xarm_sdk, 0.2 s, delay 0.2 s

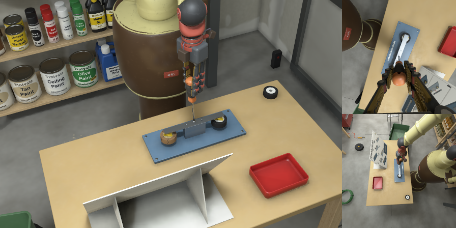R 472 2 247, 1 0 -100, 88 47 1, 30. Base. Camera 1492 -328 1166, -70 17 -70, 28 96 -4
arm.set_servo_cartesian([472.4, 2.0, 246.6, 179.7, 0.2, 117.9])
arm.set_gripper_position(195)
base.move(0.0, 0.0, 0.0)

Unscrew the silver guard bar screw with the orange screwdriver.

arm.set_servo_cartesian([475.5, 6.7, 244.1, 179.8, 0.2, 172.2])
arm.set_gripper_position(134)
base.move(0.1, 0.1, 0.0)
